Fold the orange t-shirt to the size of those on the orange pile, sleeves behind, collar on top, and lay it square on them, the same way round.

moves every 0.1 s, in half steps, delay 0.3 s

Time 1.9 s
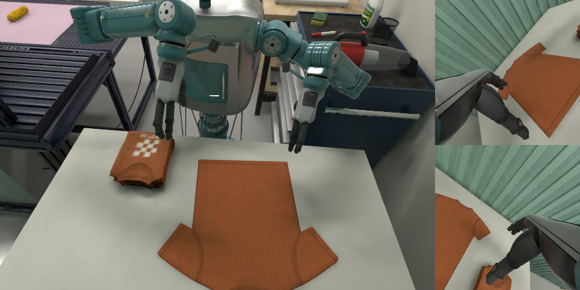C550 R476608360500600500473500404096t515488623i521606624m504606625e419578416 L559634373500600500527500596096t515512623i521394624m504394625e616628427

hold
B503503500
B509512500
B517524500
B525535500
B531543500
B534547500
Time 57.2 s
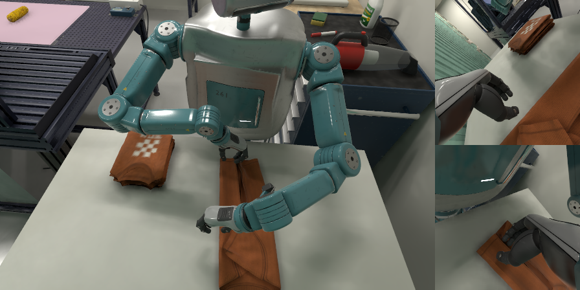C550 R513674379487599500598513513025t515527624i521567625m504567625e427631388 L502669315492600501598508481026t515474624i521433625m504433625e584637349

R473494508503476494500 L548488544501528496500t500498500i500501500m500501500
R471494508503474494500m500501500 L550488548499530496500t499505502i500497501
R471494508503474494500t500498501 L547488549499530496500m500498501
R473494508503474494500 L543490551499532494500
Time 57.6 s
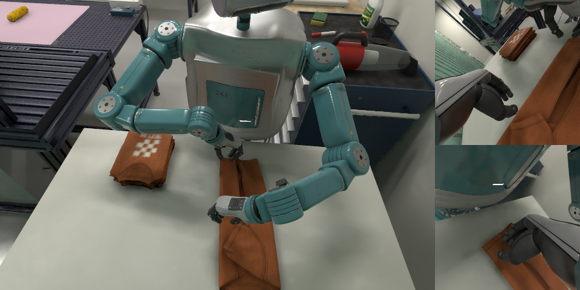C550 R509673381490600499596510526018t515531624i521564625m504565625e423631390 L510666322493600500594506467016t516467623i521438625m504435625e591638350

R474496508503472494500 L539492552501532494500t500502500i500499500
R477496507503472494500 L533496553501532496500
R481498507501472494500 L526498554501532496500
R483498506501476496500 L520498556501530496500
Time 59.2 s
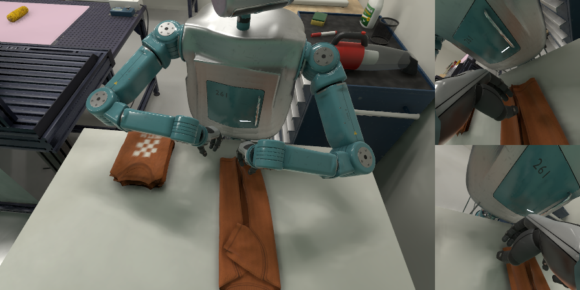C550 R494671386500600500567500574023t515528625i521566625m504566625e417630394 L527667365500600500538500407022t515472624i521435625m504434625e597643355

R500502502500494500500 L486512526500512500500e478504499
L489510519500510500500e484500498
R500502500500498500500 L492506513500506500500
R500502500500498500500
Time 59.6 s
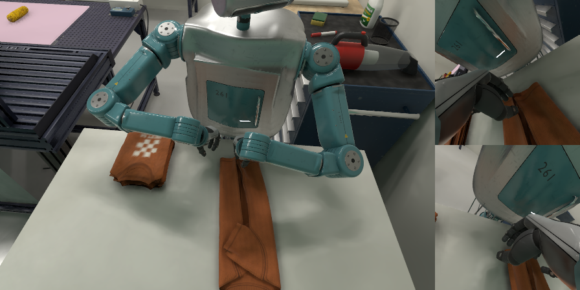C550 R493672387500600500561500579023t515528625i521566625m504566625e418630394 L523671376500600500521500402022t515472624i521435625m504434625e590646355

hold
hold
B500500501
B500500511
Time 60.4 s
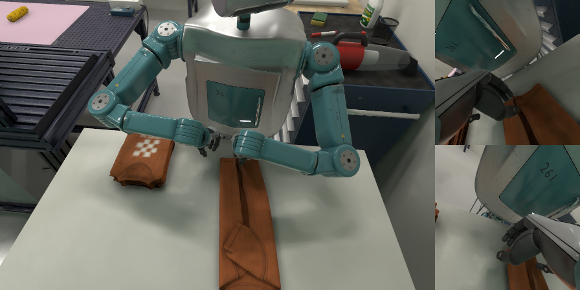C550 R495673386500600500558500582023t515528625i521566625m504566625e419630392 L523673379500600500519500402022t515472624i521435625m504434625e589646356

B500500548
B500500532
hold
hold
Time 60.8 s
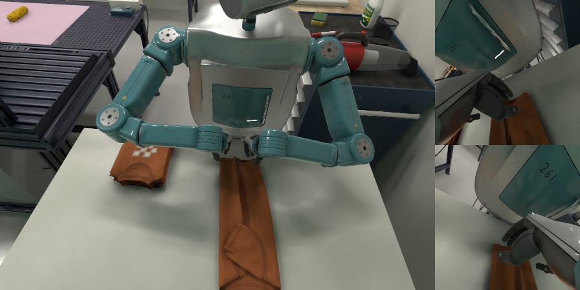C550 R505673383500600500546500589023t515528625i521566625m504566625e429630377 L533673379500600500533500405022t515472624i521435625m504434625e603646366

B500500500
R502508500 L500508502
R504522503 L499522504
R503532505 L497532506
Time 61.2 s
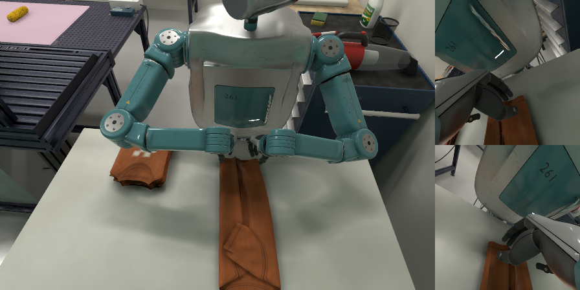C550 R509673382500600500541500591023t515528625i521566625m504566625e434630371 L538673380500600500538500407022t515472624i521435625m504434625e608646371

R501534504 L495536505500502500500
R504532503500502500500 L497534506
R504528503 L497528506
R502522502 L497520504
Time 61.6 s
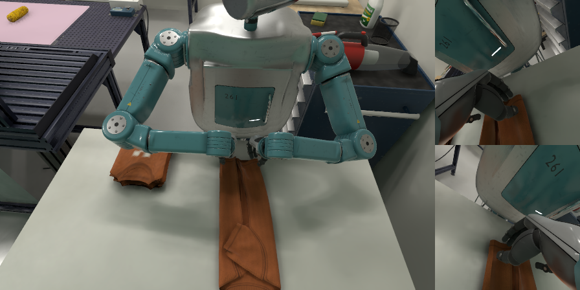C550 R509677382500600500540500591023t515528625i521566625m504566625e434632372 L537677380500600500538500408022t515472624i521435625m504434625e608648373

R500514502 L500512502
R500506500 L500508500
R500504500 L500508498
R500506500 L500506500
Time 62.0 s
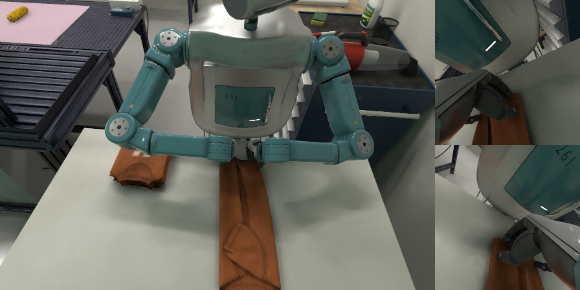C550 R510683383500600500541500591023t515528625i521566625m504566625e435636373 L537683382500600500537500407022t515472624i521435625m504434625e608650374

R500506500 L500506500
R500506498 L500506500
R500506498 L500506500i500499500
R500506500 L500506500
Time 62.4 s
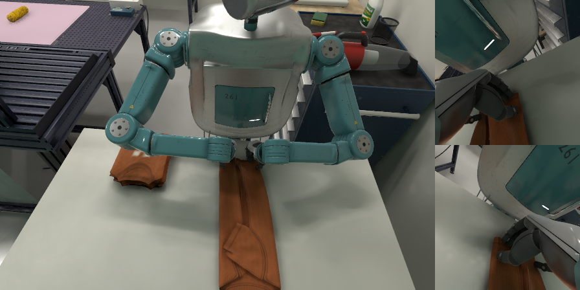C550 R510684383500600500541500591023t515527625i521566625m504566625e435636373 L537684381500600500537500407022t515472624i521435625m504434625e608651375

Rt500501499 Lm499499500
hold
Ri500500501
Li501498501
hold
Rt500505499i500498499m500498500 Lm500499501
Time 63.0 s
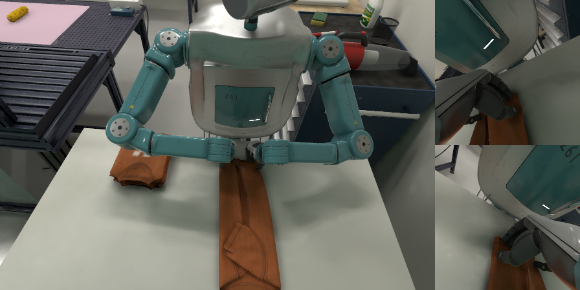C550 R510684383500600500541500591023t515528624i521566625m504566625e435636374 L537684382500600500537500407022t515472624i521435625m504435625e608651375

Rt501508498i500496498m500497499 Lt501501500
Rt501506499i500497499 Li500497501
Rt500503500m500499500
Rt500500501i500501501
Rt500499501
Lm501498501
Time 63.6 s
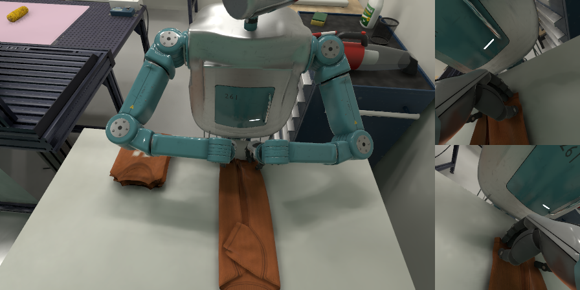C550 R510685383500600500541500591014t515533623i521562624m504563624e435637374 L537684381500600500537500407022t515472624i521435625m504435625e608651375

Rt500502499i500498499m500499500 Lt500497500i500503500m500503500
R498506498t501512496i499492498m500495499 L502506498t500496500i500505500m500505500
R499506496t502523491i499485495m500492497 L503506496t500496500i500505500m500505500
R497504495t503525489i499483494m500491497 L503506494t500496500i500505500m500505500
R497504495t503518492m500493498 L503506494t500496500i500505500m500505500
R499504494i500489495 L503506494t500496500i500505500m500505500
R499504494t503512495i499487495m500496499 L503506494t500496500i500505500m500505500
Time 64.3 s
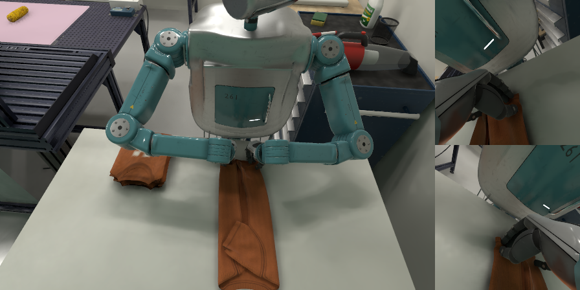C550 R510685382500600500541500591000t516543620i520556623m504558623e435637374 L537684381500600500537500407015t515469624i521439625m504439625e608651375

Rt503513494i499486494m501495499 L503506492t500495500i500506500m500505500
R497504495498500500500t504514494 Lt500495500i500506500m500505500
R499506496t504514493i499484493m501494498 L503506494t500495500i500507499m500505500
Rt504515493 L503506496t500494500i500502499m500505500
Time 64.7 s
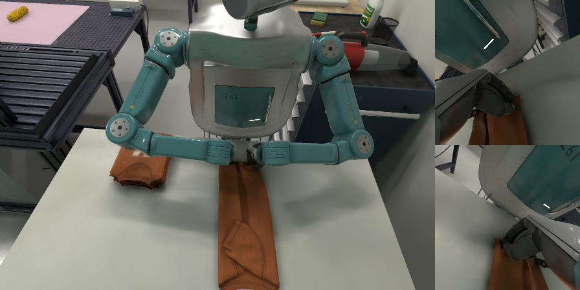C550 R510685382500600501541500591000t515550618i521554623m504553622e435637374 L537684381500600500537500407006t515465624i521444626m504444625e609651375

Lt500492499m500506499
Rt505516492i502482492m500494497 Lt501488496i499508497m500503498
R500506498 L500506498500500500500t502476490i498516493m501507496
Rm500494497 L500506498t504465483i497523488m501511493
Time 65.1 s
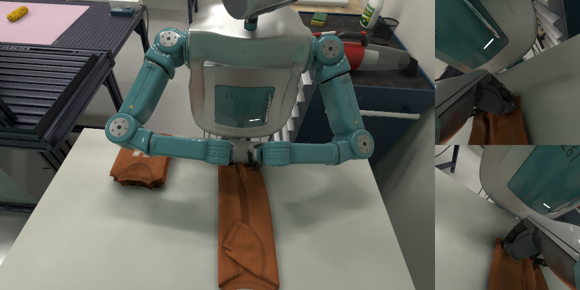C550 R509685381500600500541500591000t514550619i518555624m505553623e434636374 L537684380500600500537500407000t515464626i522449626m504449626e609650375

Lt504463482i497523488m501511494
hold
hold
R500504498
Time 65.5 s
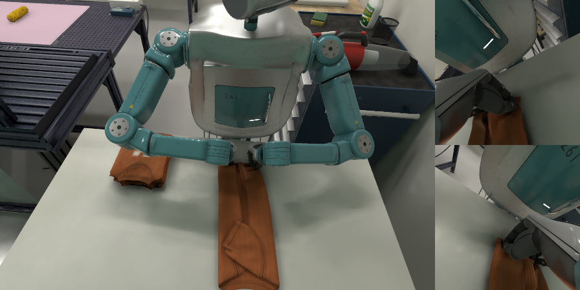C550 R509685381500600500541500591000t513550619i517555624m504553623e434636374 L537684380500600500537500407000t515463625i521451625m504451625e609651375

R500502498 L502502498
R500498500 L502498500
R500490500 L502490500
R500482502 L504482503
R500476502 L504478503
R500476502 L504478503
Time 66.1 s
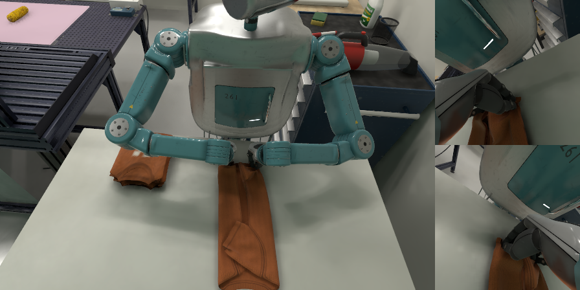C550 R509685381500600500541500591000t513550619i517556624m504553623e434636374 L538684380500600500537500407000t515461625i521450625m504452625e609650375

R500476502 L504478503t506469484
R502476502 L504476503
R502476502t502490505i504501501m500502502 L502478502
Rt502492505i504499501m500499502 L502486502
